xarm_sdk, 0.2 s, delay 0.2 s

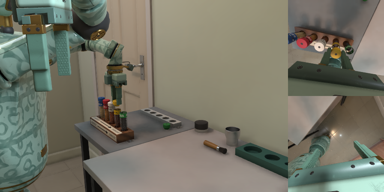R 346 -453 1192, 0 0 -100, 0 -100 0, 110. L 387 279 950, -1 -1 -100, 50 -87 1, 31. Base. Camera 466 -880 1261, 3 97 -25, 100 -4 -3
right.set_servo_cartesian([346.2, -453.2, 1191.9, -180.0, 0.2, 0.0])
right.set_gripper_position(850)
left.set_servo_cartesian([386.9, 278.8, 950.3, 179.6, 0.6, 29.9])
left.set_gripper_position(241)
base.move(0.0, 0.0, 0.0)

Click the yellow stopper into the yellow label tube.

right.set_servo_cartesian([346.6, -453.1, 1191.8, -180.0, 0.2, 0.0])
left.set_servo_cartesian([388.7, 280.1, 947.2, 179.6, 0.5, 29.9])
left.set_gripper_position(163)
